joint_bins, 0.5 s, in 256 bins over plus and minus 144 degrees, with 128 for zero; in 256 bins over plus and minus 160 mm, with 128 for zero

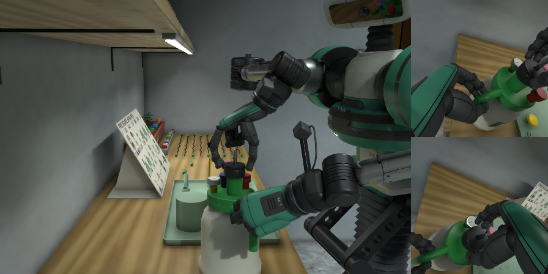R joints 97 -5 -87 87 61 -114 119, 428 118 262, 0 -1 -100, 83 -56 0, 51, tips 15 14 124, 24 79 125, 6 80 125, -10 40 62, -22 40 56. L joints 7 92 -27 124 121 -19 24, 410 195 179, -9 -81 -58, -99 -1 17, 10, tips 15 -35 124, 24 -60 125, 6 -60 125, -10 -43 56, -22 -42 51. Torso joints 285. Base. Camera 622 859 474, -17 -96 -20, -98 17 1

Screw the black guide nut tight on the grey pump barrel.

134 139 125 140 130 148 105 133 128 128 128 128 128 128 128 128 128 128 128 130 128 128 129 128 128 128 128 128 128 128 0 128 128 128 128 128 128 128 128 128 128 128 128 128 128 128 127 128 128 128
